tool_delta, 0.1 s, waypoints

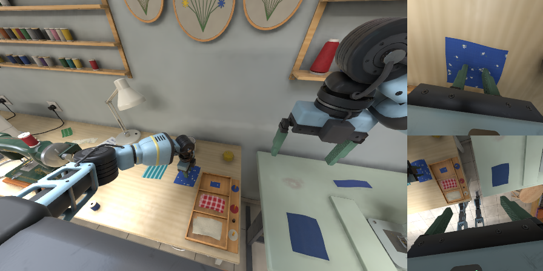R 231 240 213, 0 100 0, 97 0 -23, 110. L -86 631 432, -1 100 -1, 30 1 95, 33. Base. Camera 652, 0 65 76, 100 0 0

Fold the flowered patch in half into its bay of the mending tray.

R500500499500500500500 L500500506499500499500 B500500500
